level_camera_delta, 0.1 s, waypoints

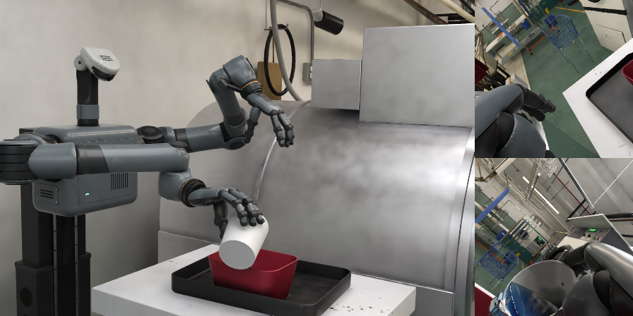R 15 300 1166, 45 75 -48, 58 -66 -48, 76, tips 16 3 124, 28 97 125, 6 94 125, -17 91 121. L 81 139 1546, 0 100 0, -83 0 55, 96, tips 17 13 122, 29 -106 123, 6 -107 125, -18 -107 121. Camera 470, 0 12 99, 100 -2 0

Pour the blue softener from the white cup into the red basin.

R499498506481500507485t502525499i499483502m500494500r500501500 L500500501500500500500
